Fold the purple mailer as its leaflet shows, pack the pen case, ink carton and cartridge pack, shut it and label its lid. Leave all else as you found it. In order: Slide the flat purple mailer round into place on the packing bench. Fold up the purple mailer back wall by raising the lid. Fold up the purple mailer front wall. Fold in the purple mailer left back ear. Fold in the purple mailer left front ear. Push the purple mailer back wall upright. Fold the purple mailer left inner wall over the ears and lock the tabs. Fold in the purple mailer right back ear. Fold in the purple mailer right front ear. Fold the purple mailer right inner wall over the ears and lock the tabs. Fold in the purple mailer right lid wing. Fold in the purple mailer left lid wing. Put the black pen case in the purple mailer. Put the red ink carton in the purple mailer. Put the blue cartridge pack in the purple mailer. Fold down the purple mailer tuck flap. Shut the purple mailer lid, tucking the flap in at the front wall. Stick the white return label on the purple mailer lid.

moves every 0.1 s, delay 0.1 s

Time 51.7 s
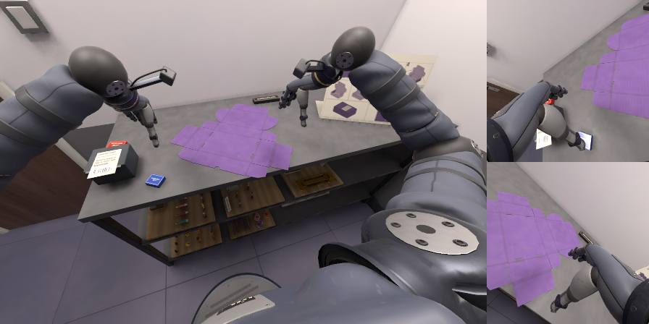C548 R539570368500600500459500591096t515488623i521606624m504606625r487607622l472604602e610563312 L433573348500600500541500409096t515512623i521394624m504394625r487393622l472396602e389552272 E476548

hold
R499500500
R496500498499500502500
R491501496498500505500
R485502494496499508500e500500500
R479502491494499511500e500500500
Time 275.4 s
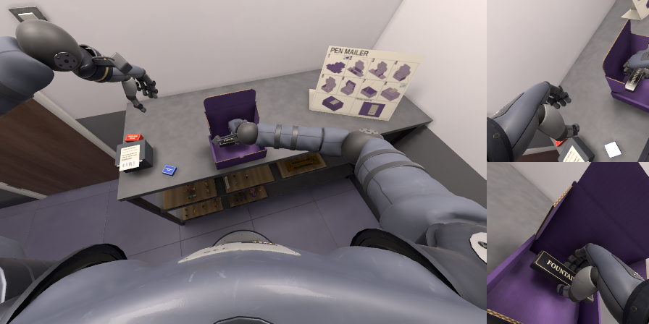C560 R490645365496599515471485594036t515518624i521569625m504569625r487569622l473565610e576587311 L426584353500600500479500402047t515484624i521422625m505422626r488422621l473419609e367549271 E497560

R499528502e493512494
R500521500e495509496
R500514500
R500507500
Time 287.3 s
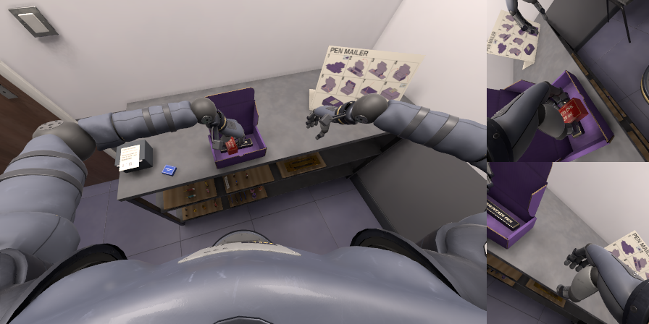C560 R568621355500600500470500595044t515517624i521576626m504577626r487577622l473579610e630558274 L488633347481598508406484471036t515480624i521428625m503429625r487430621l473432609e402572305 E497560

L498499499501500500500
L499500500
L500503502
L498517508500501500500
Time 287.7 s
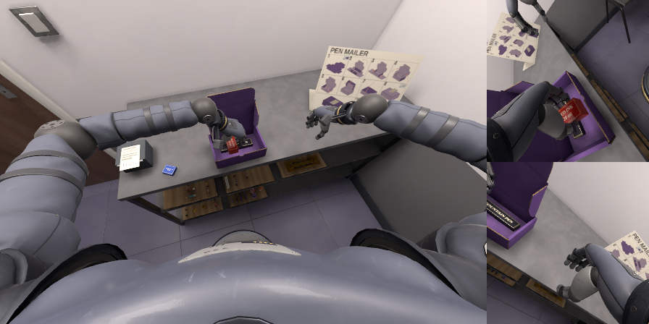C560 R568621355500600500470500595044t515517624i521576626m504577626r487577622l473579610e630558274 L488633348481598509406484471036t515480624i522429626m504429625r487430622l473432609e403572305 E497560

L496531513500503500500
L497535508
L500531500
L502523495
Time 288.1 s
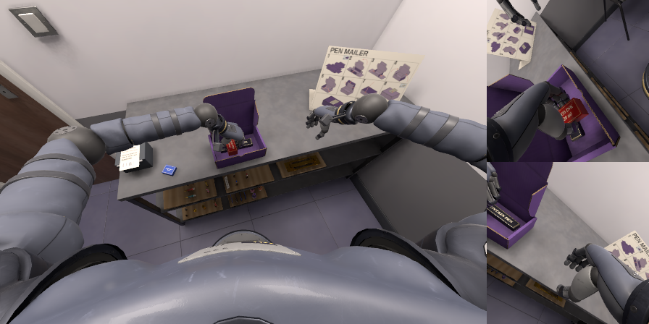C560 R568621355500600500470500595044t515517624i521576626m504577626r487577622l473579610e630558274 L487644351481598509405484474036t515480624i522429626m504429625r487430622l473432609e405577304 E497560

L502515494
L501512496
L500513498
L500514500e503504500
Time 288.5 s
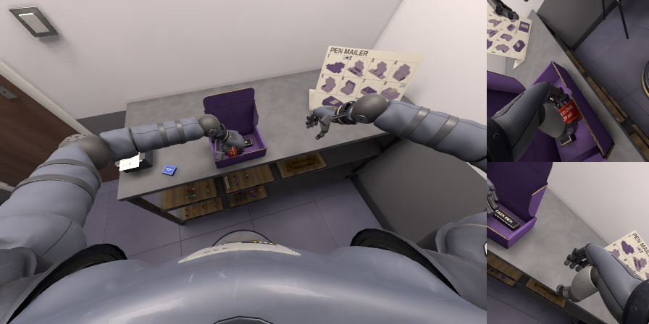C560 R568621355500600500470500595044t515517624i521576626m504577626r487577622l473579610e630558274 L488652350481598509405484474036t515480624i522429626m504429625r487430622l473432609e406581303 E497560

L500514500e503503500
L500508500
hold
hold
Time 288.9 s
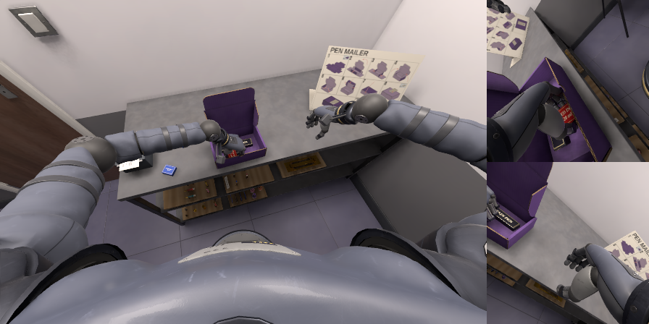C560 R568621355500600500470500595044t515517624i521576626m504577626r487577622l473579610e630558274 L488658349481598509405484474036t514480624i522429626m504429625r487430622l473432609e408583303 E497560

hold
L498500505t501489498i499506498r501502500
L497500509
L497500510
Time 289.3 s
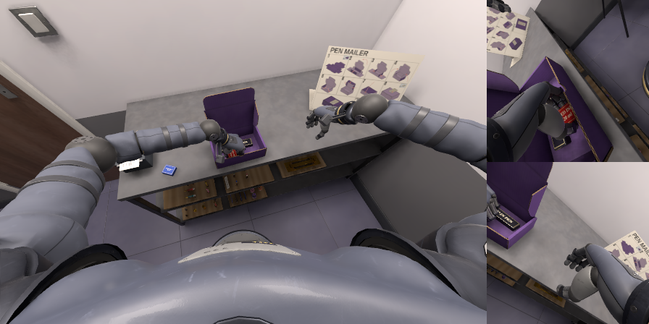C560 R568621355500600500470500595044t515517624i521576626m504577626r487577622l473579610e630558274 L487658351481598509405484474036t515480624i521429625m504429625r488430622l473432609e408583303 E497560

L498500508
L498500505
L499501502
hold
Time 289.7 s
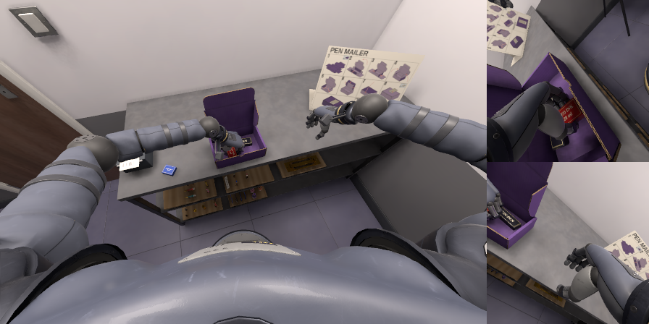C560 R568621355500600500470500595044t515517624i521576626m504577626r487577622l473579610e630558274 L486658354481598509405484474036t515480624i521429625m504429625r488430622l473432609e409582304 E497560

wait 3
L500500499t499491499i500504500m501503499
Lt500497500i500501500m500501500r500501500
Lt500501500i500499500m500499500r500499500l500499500
Lt500502500i500498500m500498500r500498500l500497500
Lt500503500i500497500m500496500r500496500l500496500
Lt500503500i500497500m500496500r500496500l500496500
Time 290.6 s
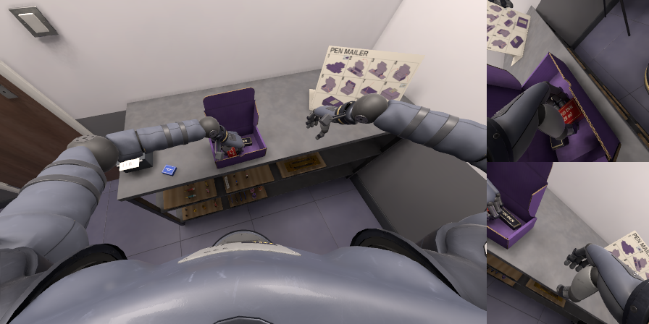C560 R568621355500600500470500595044t515517624i521576626m504577626r487577622l473579610e630558274 L486658353481598509405484474040t515482625i521427625m504428625r488429622l473430609e409582304 E497560

Lm500496500r500495500l500495500
Lt500501500r500495500l500492500
L501497500i500499500
L501481499t500499500i500499500
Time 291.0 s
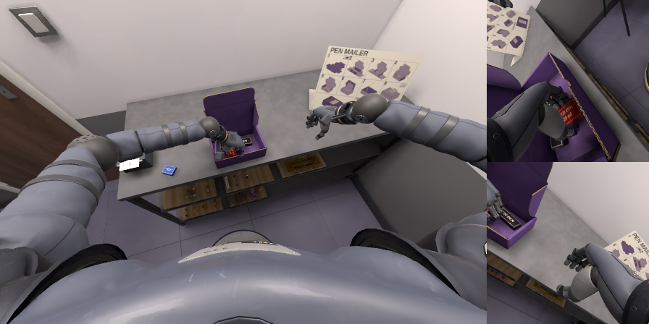C560 R568621355500600500470500595044t515517624i521576626m504577626r487577622l473579610e630558274 L486658353481598509405484474046t515485625i521424625m504423625r488423622l473422609e409582304 E497560

L500465498
L498459496
L497461493500499499500
L495467488501494497500e481485495
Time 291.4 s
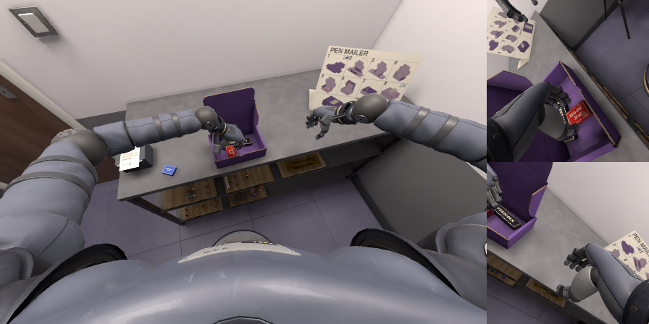C560 R568621355500600500470500595044t515517624i521576626m504577626r487577622l473579610e630558274 L486644352481598510405485473046t515484625i521423625m504423625r488422622l473420609e405577304 E497560

L491474484502489495500
L489479480502487494500
L489482479502487494500
L494489486501492496500
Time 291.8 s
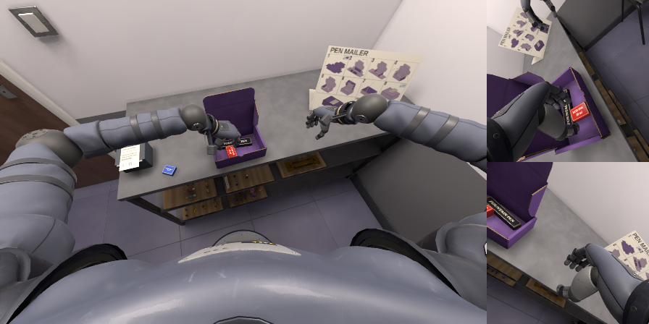C560 R568621355500600500470500595044t515517624i521576626m504577626r487577622l473579610e630558274 L483632345487599510409493458046t515484625i521423625m504423625r488422622l473420609e396573300 E497560

hold
hold
L500501501
L496500498t500501500i500499500m500499500
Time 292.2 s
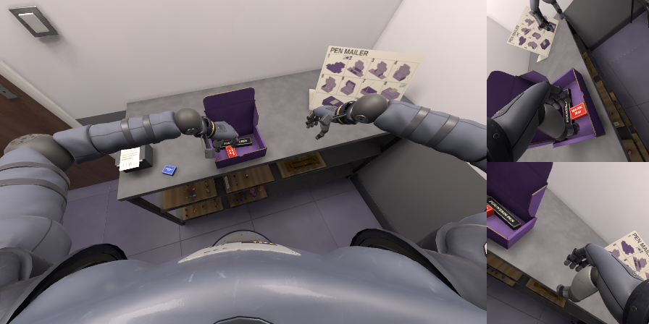C560 R568621355500600500470500595044t515517624i521576626m504577626r487577622l473579610e630558274 L482631342489599510411495454046t515484625i521423625m504423625r488422622l473420609e392573297 E497560

L481500489500497500500
L465500481500495500500i500498500m500499500r500499500l500499500
L457500477500494500500
L457500476500494500500t500501500m500499500r500499500l500498500
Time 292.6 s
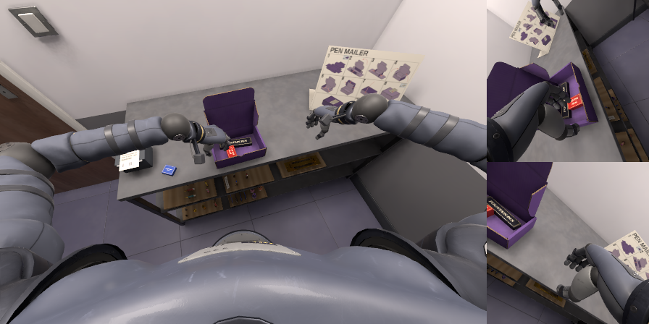C560 R568621355500600500470500595044t515517624i521576626m504577626r487577622l473579610e630558274 L472631337489599510414495450048t515484625i521422625m504422625r488421622l473420609e385572291 E497560

L458501478500494500500
L459502480500494500500t500502500i500499500m500498500r500499500
L460503484500494500500
L462504489500493500500t500503500i500497500m500498500r500497500l500498500e481485467
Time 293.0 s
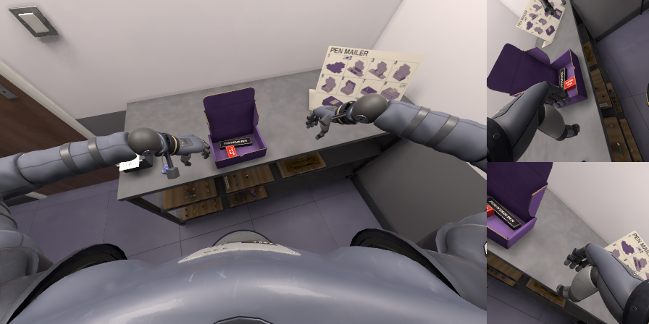C560 R568621355500600500470500595044t515517624i521576626m504577626r487577622l473579610e630558274 L451631327488599509419496441051t515486625i521421625m504420625r488420622l473418609e369567270 E497560

L466505494500489499500e487488473
L471505498500485499500t500503500i500497500m500497500r500496500l500497500e491493478
L475507501501484500500
L476508504501483500500t500503500i500497500m500496500r500497500l500497500
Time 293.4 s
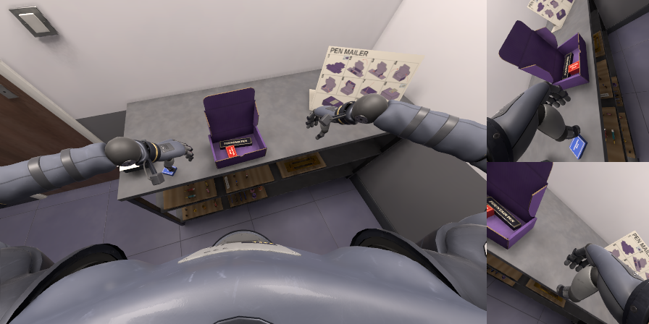C560 R568621355500600500470500595044t515517624i521576626m504577626r487577622l473579610e630558274 L439633326488599507430497428056t515489625i521418625m504418625r488417622l473415609e365564261 E497560

L476508507501483500500
L476509509501483500500t500503500i500497500m500497500r500497500l500497500
L477510509501483500500
L477510510501483499500t500504500i500497500m500497500r500497500l501500500
